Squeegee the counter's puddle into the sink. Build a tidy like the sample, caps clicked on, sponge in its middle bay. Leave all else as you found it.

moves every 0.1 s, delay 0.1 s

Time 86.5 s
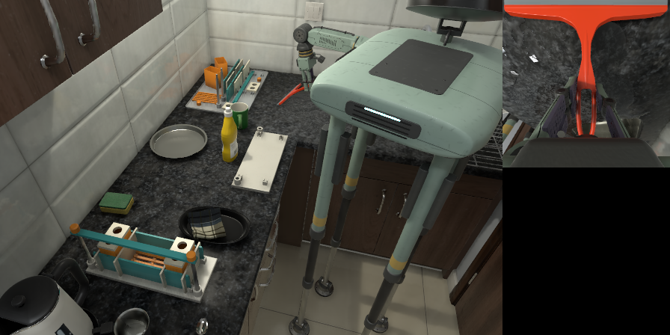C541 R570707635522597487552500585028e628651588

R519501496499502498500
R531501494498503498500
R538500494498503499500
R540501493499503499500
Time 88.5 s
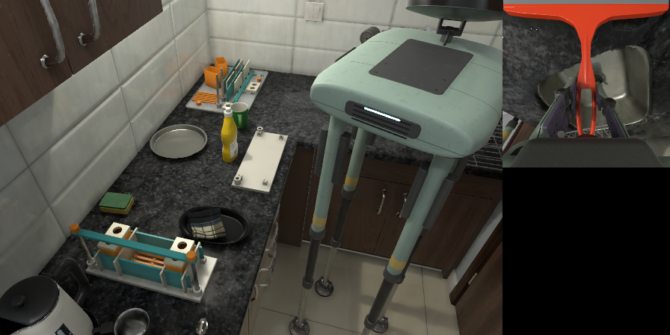C541 R643707621520596483566499575028e696651569

R537501486499503499500
R535500483
R534500481498502499500
R533501480
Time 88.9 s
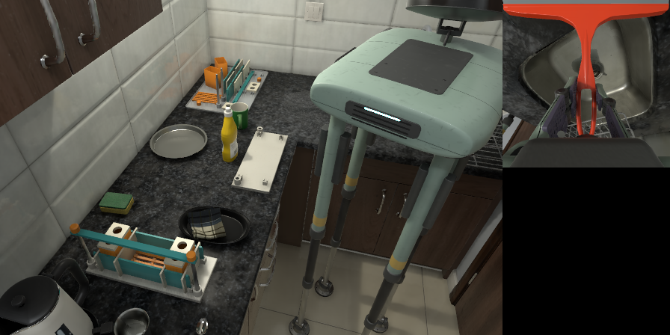C541 R658707615520596482568500573028e707652559

R532501479499501499500
R531500478
R528500479
R519500485
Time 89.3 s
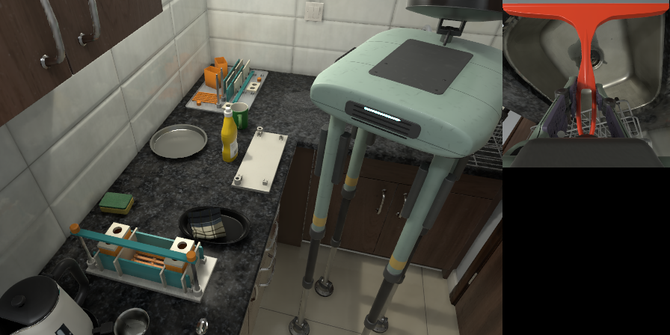C541 R670707606520596482569500572028e715653547

R509500493
hold
hold
R500500500
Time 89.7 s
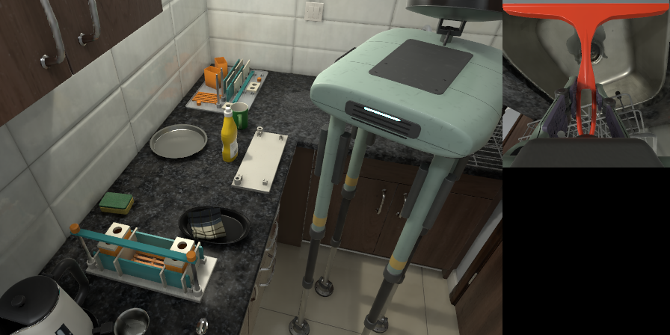C541 R673707604520596481569500572028e717653545

hold
hold
hold
hold
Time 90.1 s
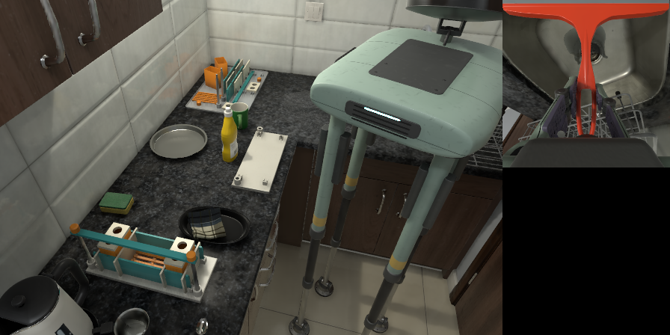C541 R673707604520596481569500572028e717653545

R499487500e496478497
R495475501e492466497
R477474502500497500500e486473509
R456485504500493500500e480488524
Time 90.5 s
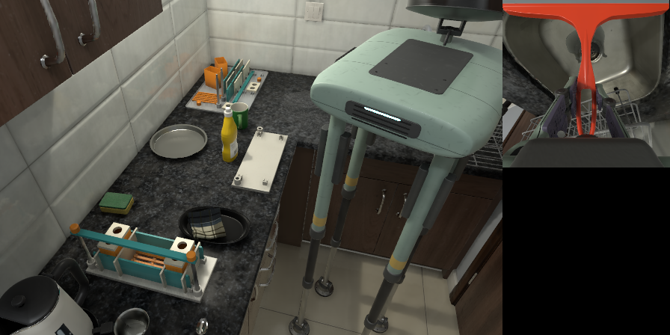C541 R669700604520596481568500573028e714644546

R441494505500490500500e473493534
R436498505500490500500e468496538
R436500505500490500500e465498538
R436501505500490500500e461500538
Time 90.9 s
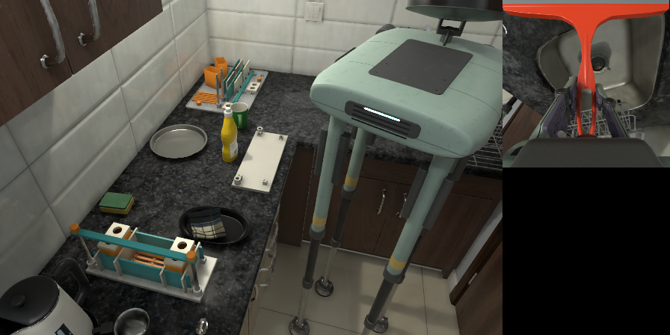C541 R648698606523596484559499581028e705642557

R436500505500490501500e458499535
R435500505500490501500e454500534
R437500505500491501500e451500531
R436500505500490500500e449501528
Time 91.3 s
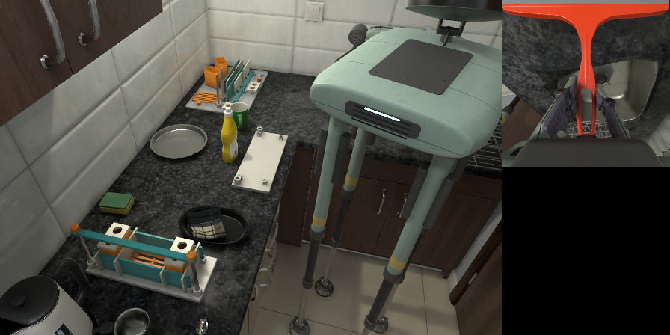C541 R621698608526596487546500589028e687642572

R437500505500490500500e448502524
R435500505501490500500e443503522
R436501506501490501500e443503517
R436502506500490501500e441506514
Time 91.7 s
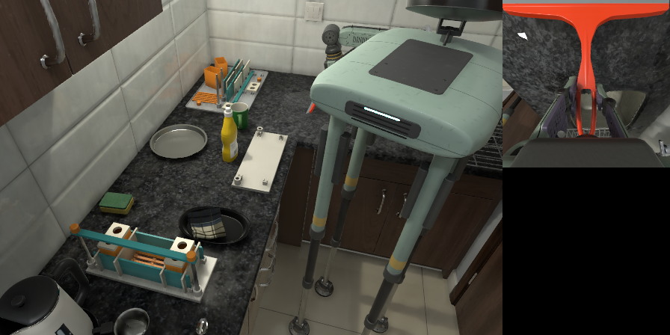C541 R591699611528596491532500595028e659643584

R442506505500491501500e445508510
R449510504501492500500e451509506
R466514503501494500500e468509503
R482515503e484509502
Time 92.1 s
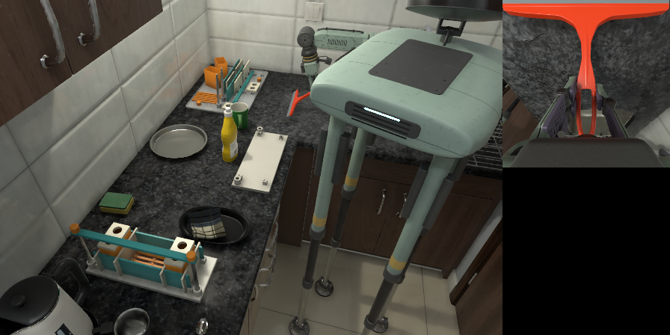C541 R570702612529595494521500598028e638646587

R494513502500499501500e496507502
R498510501
R500506500
R501505500
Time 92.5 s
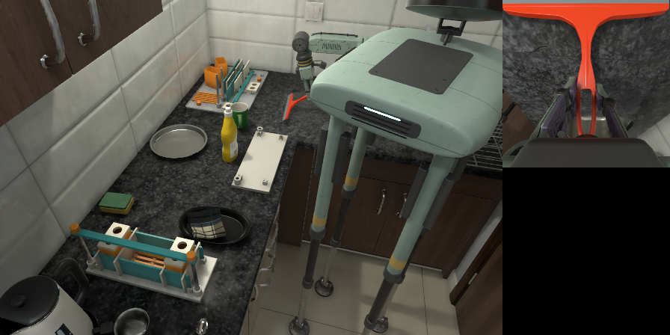C541 R569707613529596494520500598028e637648588

hold
hold
hold
hold
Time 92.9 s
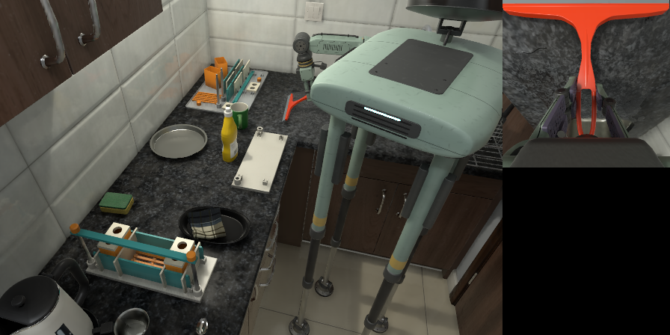C541 R569707613528596495520500598028e638649588

R500502500
R507502498
R519501495
R531501492499501499500
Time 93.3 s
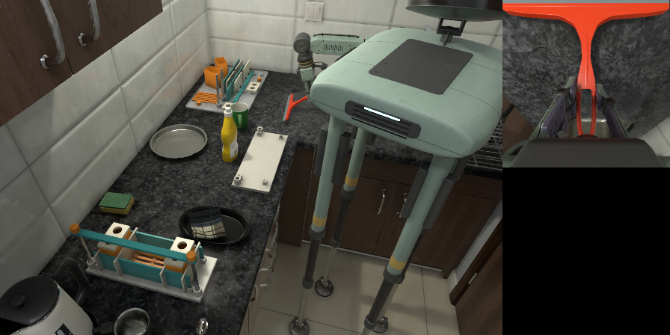C541 R572707612527596495520500598028e641649588

R537501490499502499500
R539501489499502498500
R540500488499502498500
R540501488
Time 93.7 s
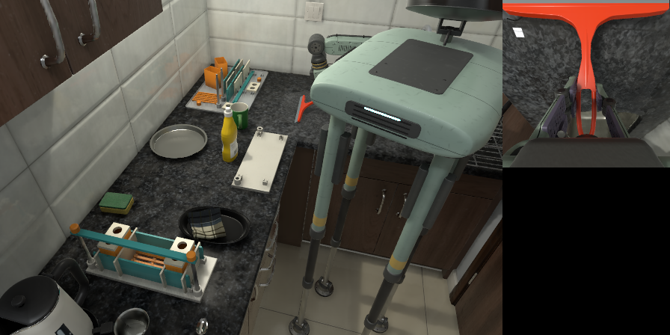C541 R585707608527596494522499597028e653649587

R539501488499501498500
R539501487499502498500
R539501487
R538501487499502498500
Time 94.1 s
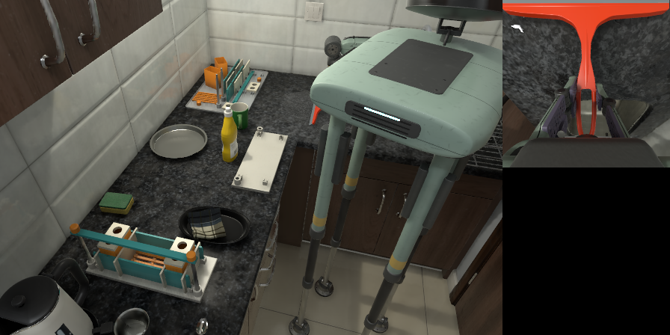C541 R603707602527596494525499597028e674649582

R538500487499502498500
R539500487499502498500
R539501486499502498500
R539501485499502499500
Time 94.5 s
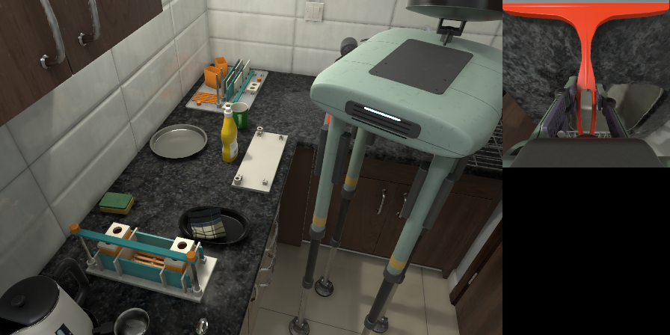C541 R617707597527596493527499596028e685649576

R538501485499502499500
R538500485
R538500485499501498500
R538501485499500498500
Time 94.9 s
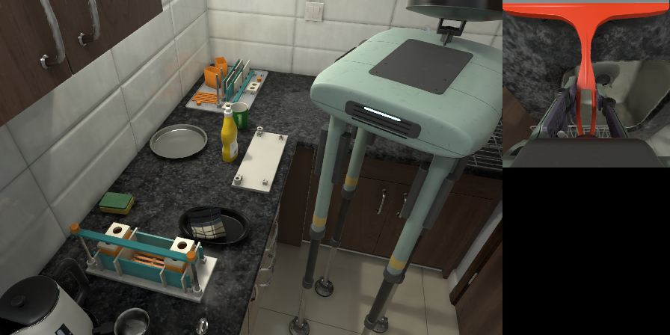C541 R632707591527596492529500596028e699651566

R538501486499498499500
R539501488499494499500
R540500491499490498500
R539501495499486498500
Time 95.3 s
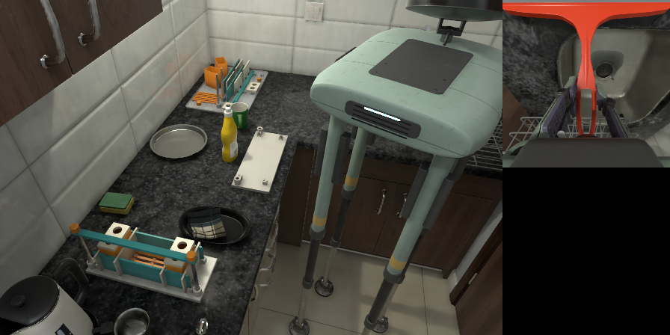C541 R648707586527596494524500597028e712654553

R535501500499483498500
R532501504500480498500
R526501507500480498500
R523501510500480498500
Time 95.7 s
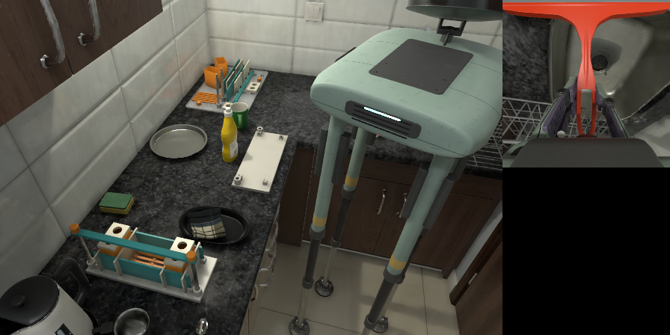C541 R663707586528596501496500600028e722658537

R520500513500479498500
R518500516500480498500
R518501519501480499500
R518501520501481500500
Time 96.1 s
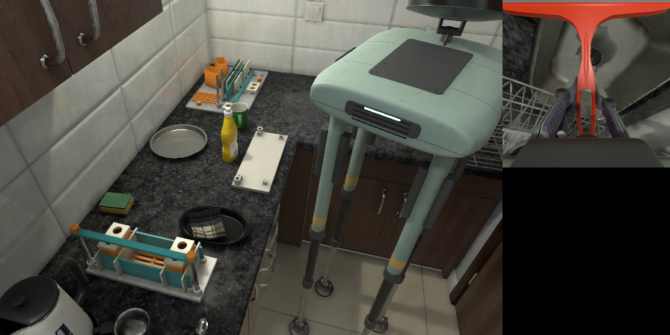C541 R670707591528596507471501596028e724660533

R516500520501482500500
R511500515501487499500
R506500508
hold
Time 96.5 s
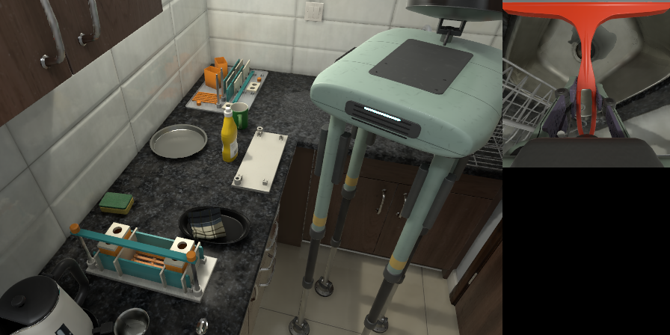C541 R676707598526596513451501587028e726663529

hold
R499500500501500500500
hold
hold
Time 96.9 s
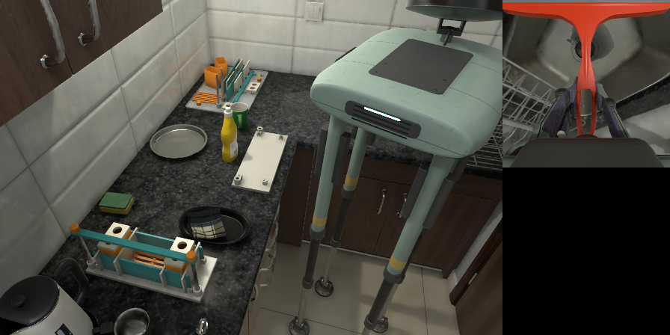C541 R676707598526596514451501587028e726663529

hold
R500488500e499478495
R500473500e497454489
R501456499e493446488
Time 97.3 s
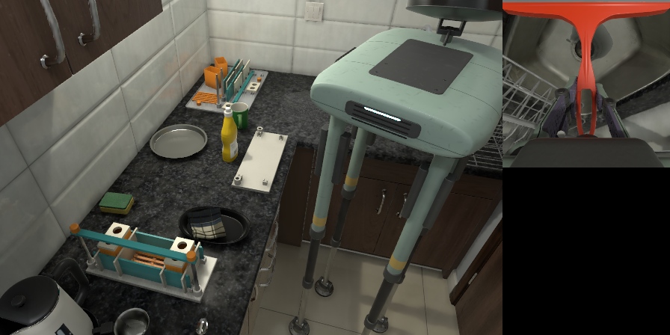C541 R676704598526596514451500587028e725660529

R501448498500499500500e493460490
R506441498501498499500e494469489
R512440496503496497500e496476485
R522442493505492494500e500482475
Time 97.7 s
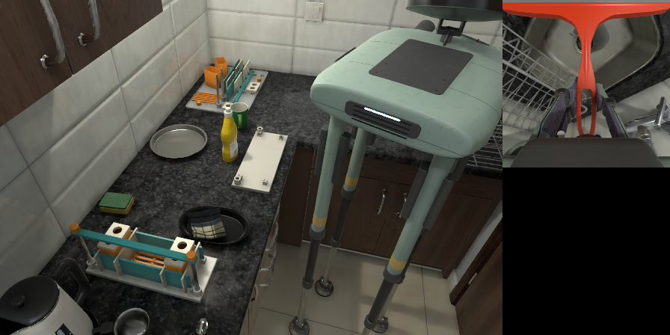C541 R677683598526595516449499586028e723642524

R532449489508488491500e504492465
R543457487511484488500e506494444
R551465486513482486500e507503433
R556472492513481486500e508519438
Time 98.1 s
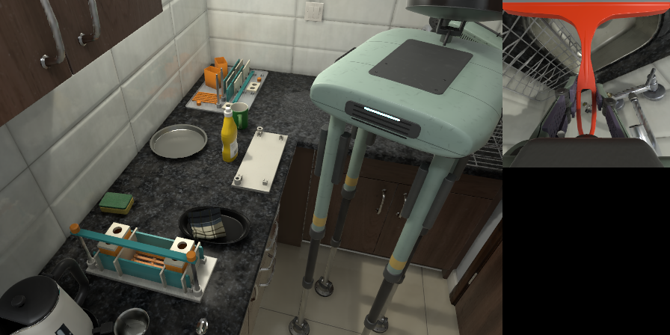C541 R691663593534588533434497575028e724637509

R559478501512480488500e510536451
R558485515509482490500e509537472
R556491527507485493500e507531491
R551497537505489495500e506523509
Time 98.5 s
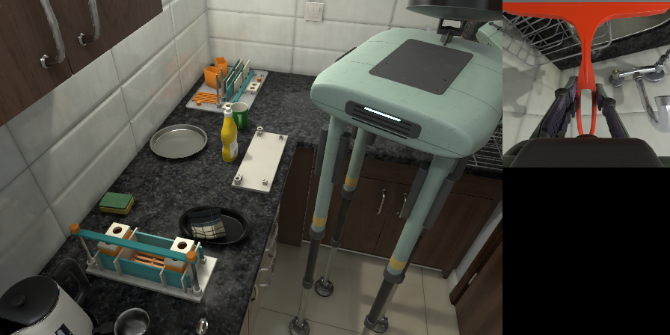C541 R714654595535576555416499555028e727648489

R546501542504491497500e505517518
R543502545503491498500e504512524
R544503547503491499500e503510529
R544506547502491499500
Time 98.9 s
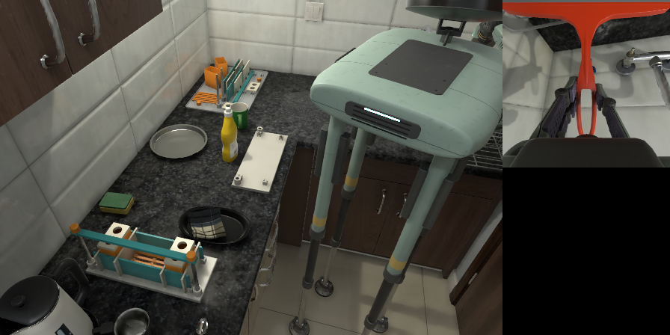C541 R734654612529572563409499542028e729655495

R542511545503492498500
R538522542504493497500
R534535538506495496500e501528516
R525548529506497495500
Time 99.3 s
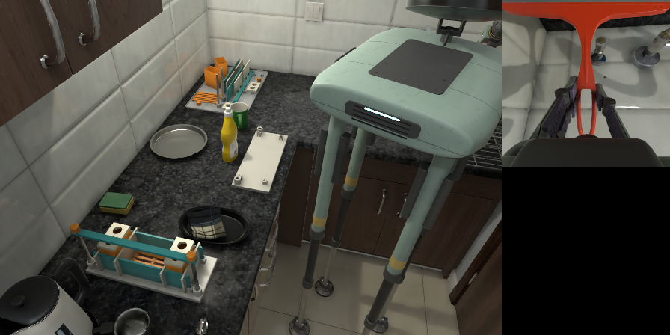C541 R753663631524568570405501531028e730664509

R517555522
R511557518
R509554516498500502500e498523510
R508544513496500503500e497515511
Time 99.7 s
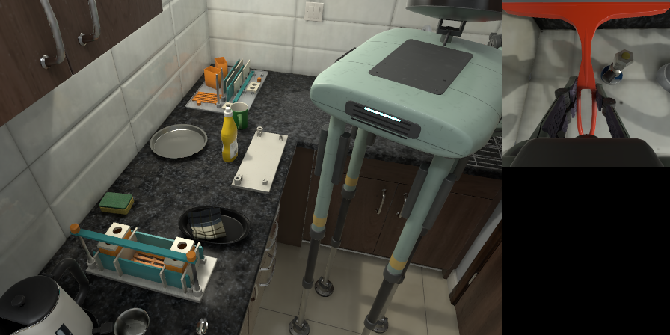C541 R759682638525565572405502530028e730675511

R507533511495500504500e497507515
R506521509e498502513
R505512507
R503504504
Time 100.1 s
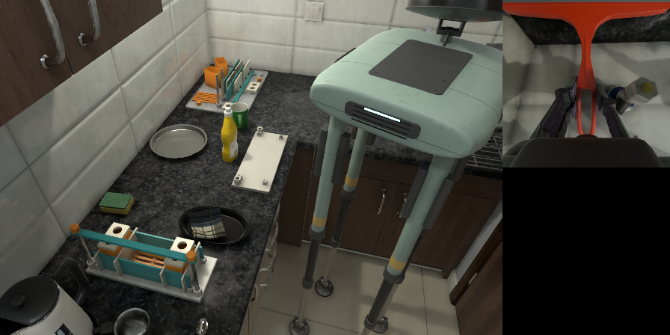C541 R762694643522569569405500530028e729679516

hold
R500500500
hold
R500500500500500500517
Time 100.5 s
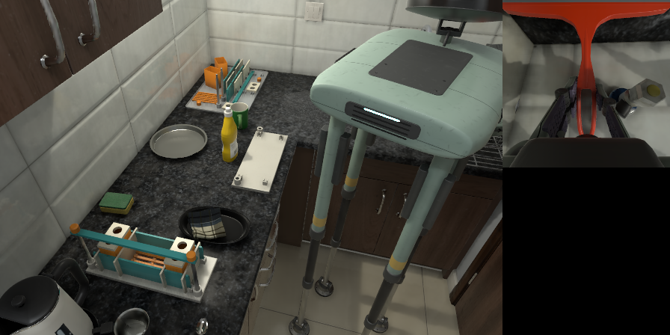C541 R762695643522569569405500530028e729679517

hold
hold
hold
hold
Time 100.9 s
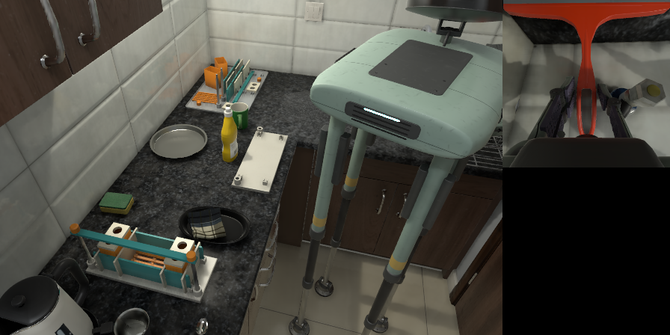C541 R762695643522569569405500530043e729679517

hold
hold
hold
R500500499
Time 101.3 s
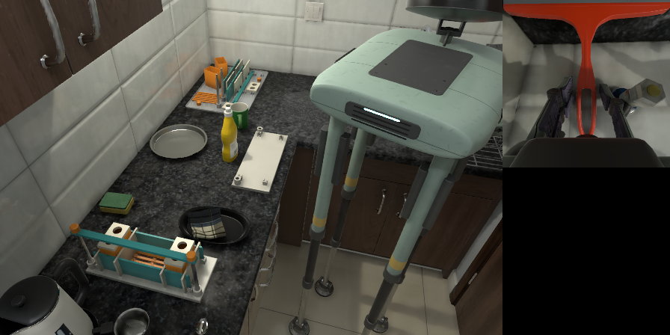C541 R762695643522569569405500530045e729679517

R499498497
R498494494
R497488489
R495482483
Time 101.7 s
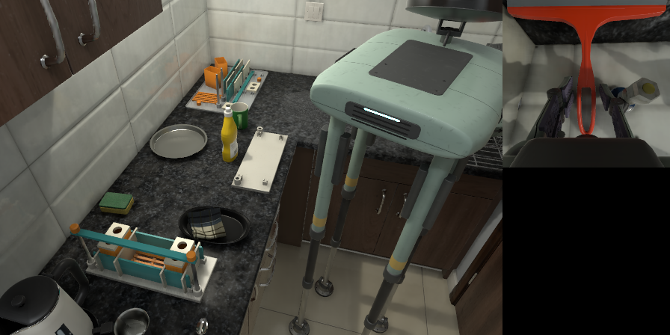C541 R761693641522569569405500530045e729678515

R493478479
R494478477499501501500
R497486474497505502500
R501495470495511504500
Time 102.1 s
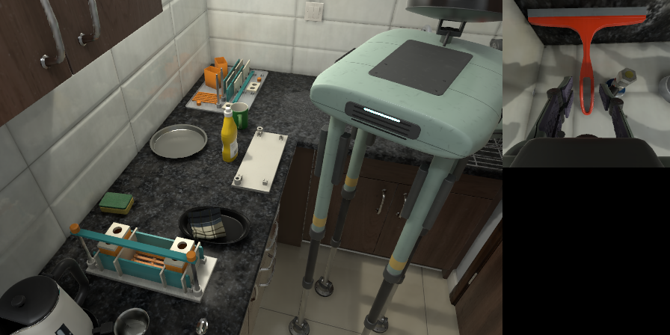C541 R759685631523570567406499533045e730675507

R504502461492518506500
R504502453489523508500e502481481
R502502447488526509500e500477480
R500502444488528510500
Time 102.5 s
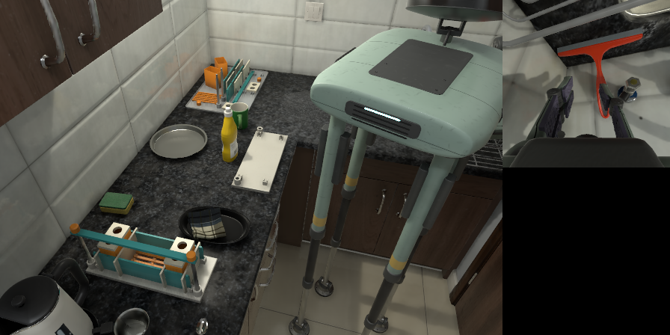C541 R760685616532579552417497556045e731672502

R496503444489528511500
R492501448490527512500
R487502447490528513500e498484485
R482502450492528514500e496474482
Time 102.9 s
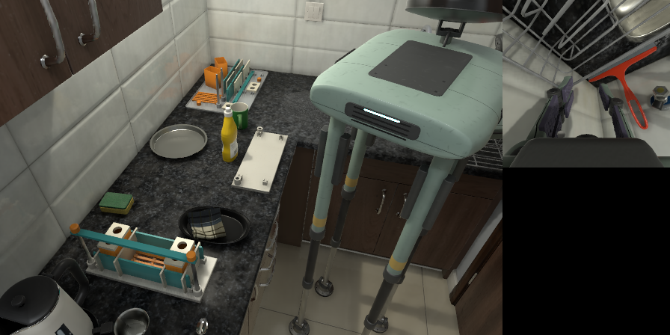C541 R758686594534590527445496583045e730665494

R476501451493529515500e492463474
R472502453494529516500e489462471
R469501455496528516500e489472472
R465501456497528516500e487476469
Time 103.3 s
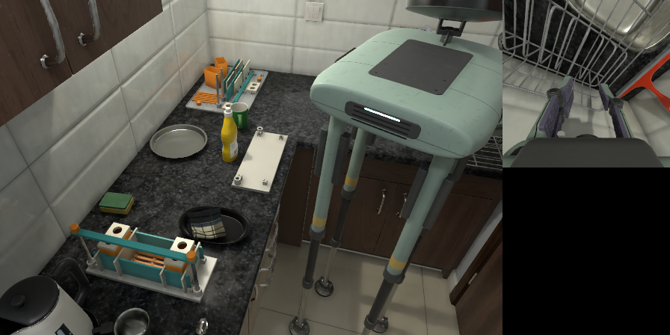C541 R748687574522597508483496598045e727653484

R464501461498526515500e486479469
R467501467499523513500e487486472
R473501475500517511500e491496478
R481500483500512508500
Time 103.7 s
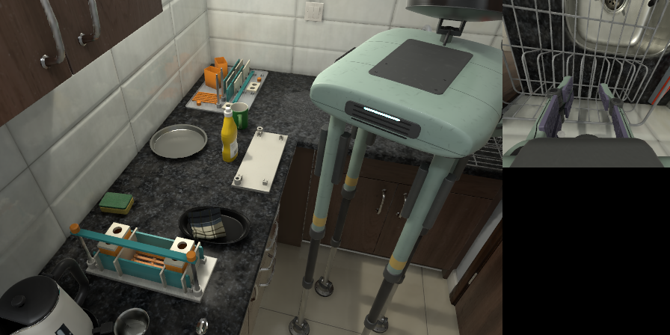C541 R734687559506600501519497598045e722645471

R489500491500507505500
hold
hold
hold
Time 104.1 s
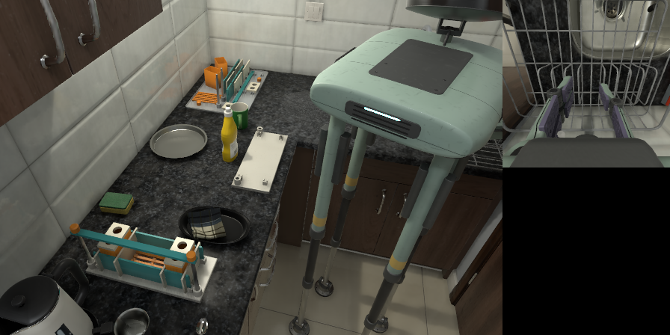C541 R731687555500600501527498596045e720645467

hold
R500509500
R501520499499500500500
R501531499e503514498
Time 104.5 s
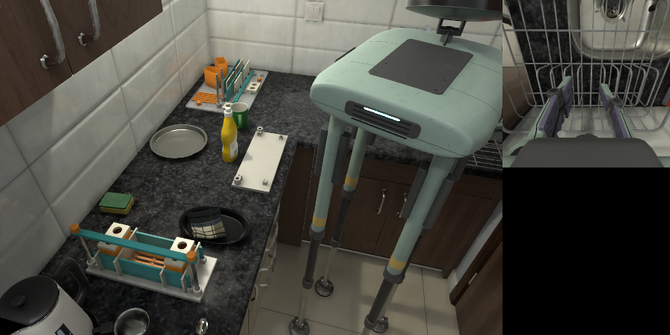C541 R731689555500600501527499596045e721646467

R501536499499500500500e503516497
R501535498e502515497
R501530499e502514497
R500523499500500500500e501509498
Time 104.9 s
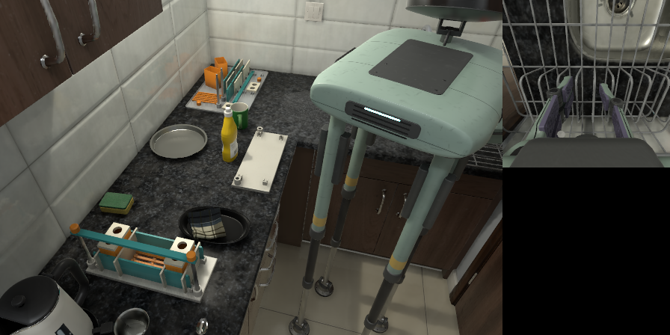C541 R731703555500600500527500596045e722652466

R500515500e501507499
R500508500
R500503500
hold
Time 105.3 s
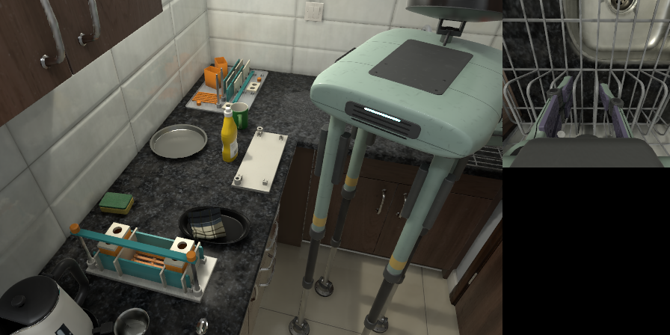C541 R731709555500600500527500596045e722655465

hold
R500500500500500500460
R500500500500500500460
R500500500500500500460
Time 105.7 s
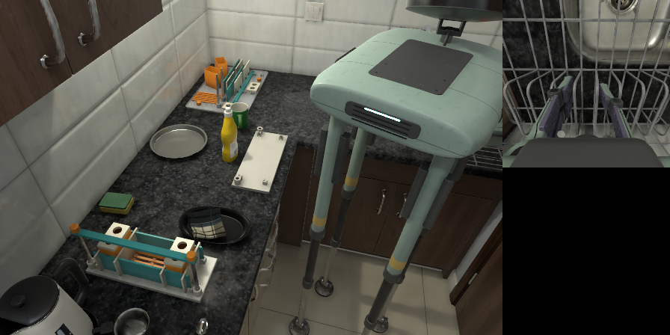C541 R731709555500600500527500596041e722655465

R500500500500500500462
hold
hold
hold
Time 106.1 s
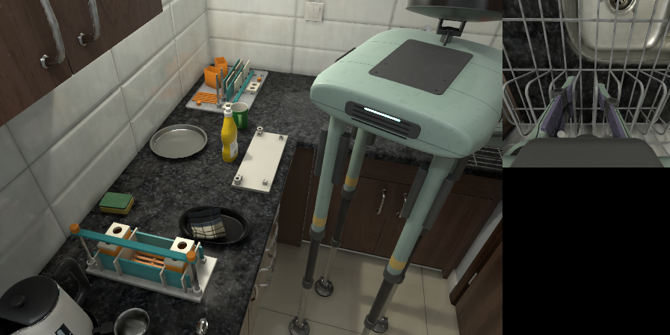C541 R731709555501600501527499596034e722656465

hold
hold
hold
hold
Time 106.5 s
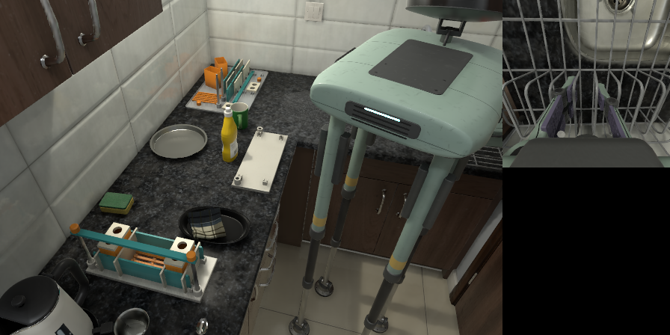C541 R731709555501600502527498596033e722656464

hold
R500499499497500502500
R500498499498500503500
R500495499498500505500
